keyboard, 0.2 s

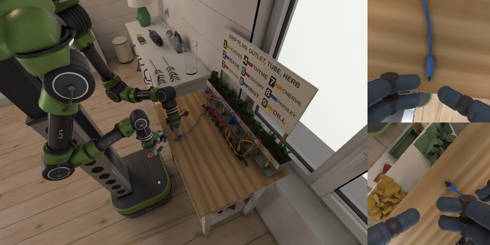R -176 769 501, 33 87 37, 21 -45 87, 18, tips 0 -18 130, 12 17 131, -12 17 131. L -114 784 582, -4 100 -1, 41 0 -91, 18, tips 0 18 129, 12 -17 130, -12 -17 130. Base. Camera 1608, -7 77 64, 100 9 0

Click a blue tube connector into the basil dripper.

L> f2 s1
